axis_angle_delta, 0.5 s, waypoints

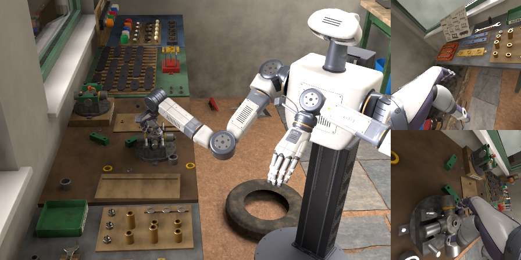R 354 -612 91, -29 17 -94, -2 -98 -17, 69, tips 15 5 124, 24 88 126, 6 89 125, -10 40 66, -22 39 60. L 476 73 302, 0 0 -100, -100 0 0, 96, tips 15 12 123, 21 -106 124, 4 -106 125, -13 -107 122, -28 -104 102. Base. Camera 1435 559 1085, -64 -56 -52, -66 75 1

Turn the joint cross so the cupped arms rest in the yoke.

right position: -0.1 0.0 -1.0; rotation: 0.15 0.32 -0.94 0.6; gripper: 6.6; thumb: 0.0 0.3 0.0; index: 0.0 -0.2 0.0; middle: 0.0 -0.2 0.0; ring: 0.0 0.1 0.0; little: 0.0 0.0 0.0
left position: 0.0 0.0 0.0
base: 0.0 0.0 0.0
